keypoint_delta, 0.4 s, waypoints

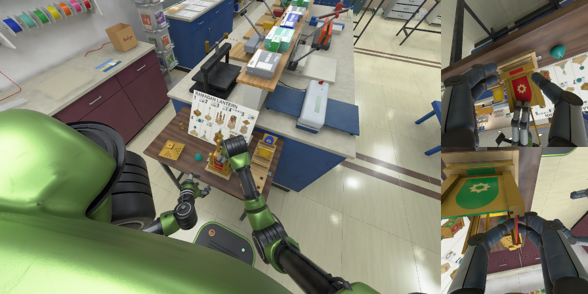R -2 686 381, -37 93 1, -36 -13 -92, 0, tips 0 -6 145, 12 8 146, -12 7 146. L -91 729 270, 33 77 55, -60 -28 75, 55, tips 0 37 145, 12 -36 147, -12 -36 146. Base. Camera 844, 0 83 55, 100 0 0

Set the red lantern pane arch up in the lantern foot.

R500502500501500504498499495t500496500i500504500m500504500 L500500500497499504502502497t500500500i500500500m500500500 B500500500
